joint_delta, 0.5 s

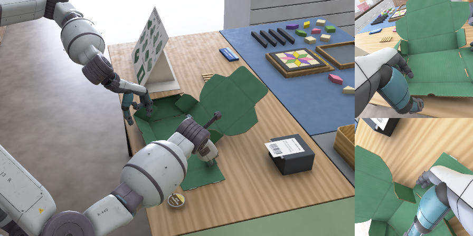R joints 48 41 -36 93 71 -61 112, 763 -158 92, 20 94 -28, 34 -34 -88, 119, tips 21 -24 146, 29 140 148, 6 140 149. L joints 97 40 -106 122 35 -77 119, 606 45 98, 2 -22 -98, -94 -34 5, 40, tips 21 -16 153, 21 -99 154, 9 -54 93. Torso joints 523. Base. Camera 301 -1141 941, 29 76 -58, 92 -38 -4

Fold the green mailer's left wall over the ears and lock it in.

R497497501484511506480500t500500500i500500500m498524489 L463479480429465568469500t500499500i500500500m500500500 B500500500
